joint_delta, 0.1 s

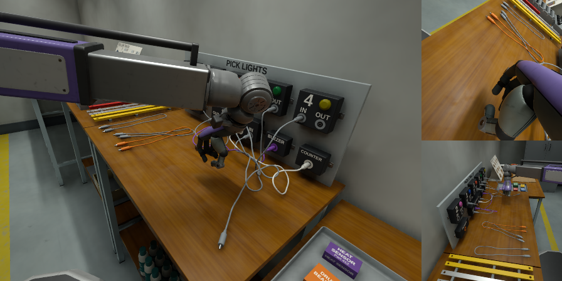R joints 34 85 179 22 -104 -119, 562 -287 68, -9 -14 -99, 2 99 -14, 6, tips 17 30 104, 18 65 105, 6 36 86, -8 31 79, -18 33 70. Torso joints 693. Base. Camera 232 -633 390, 61 65 -46, 75 -66 6

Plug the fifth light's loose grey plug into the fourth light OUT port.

R481497513417439376501t500500500i500500500m500500500r500500500l500500501 B500500500
